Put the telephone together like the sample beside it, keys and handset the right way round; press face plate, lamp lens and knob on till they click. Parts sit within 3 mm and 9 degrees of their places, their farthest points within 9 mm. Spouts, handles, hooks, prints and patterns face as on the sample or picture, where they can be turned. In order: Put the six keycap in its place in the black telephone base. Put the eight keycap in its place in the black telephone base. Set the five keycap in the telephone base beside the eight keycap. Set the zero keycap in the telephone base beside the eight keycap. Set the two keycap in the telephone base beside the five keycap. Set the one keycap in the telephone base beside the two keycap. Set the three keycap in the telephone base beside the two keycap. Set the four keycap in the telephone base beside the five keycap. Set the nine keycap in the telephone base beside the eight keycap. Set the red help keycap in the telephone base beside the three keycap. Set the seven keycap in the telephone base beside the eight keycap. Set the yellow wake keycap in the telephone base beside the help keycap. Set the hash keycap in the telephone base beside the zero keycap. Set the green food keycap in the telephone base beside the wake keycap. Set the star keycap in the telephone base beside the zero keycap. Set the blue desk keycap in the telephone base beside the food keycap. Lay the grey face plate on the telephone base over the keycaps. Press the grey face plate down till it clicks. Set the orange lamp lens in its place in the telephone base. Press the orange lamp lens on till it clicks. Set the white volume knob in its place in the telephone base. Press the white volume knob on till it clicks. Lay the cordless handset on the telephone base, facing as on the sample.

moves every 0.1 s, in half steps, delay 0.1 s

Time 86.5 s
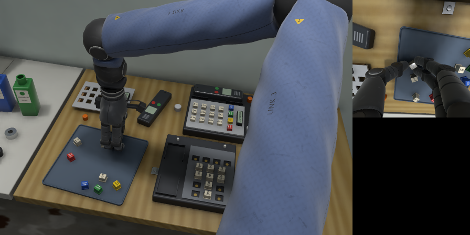C546 R468698420500600500483500401011t500482676i515516678m485515678e555565376

Rt500499500i500500499m500494500
Rt500501500i500499500m500499500
Rt500503499i500498499m500498499
Rm500500499
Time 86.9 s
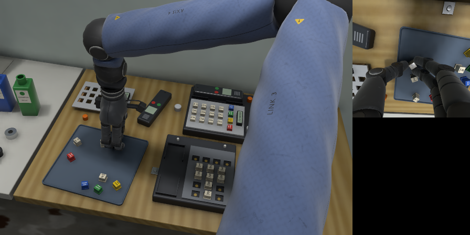C546 R468698420500600500483500401009t500482677i515515678m485512679e555565376

Rt500504499i500497499m500498499
R499490499
R500478497
R510458490501496499500
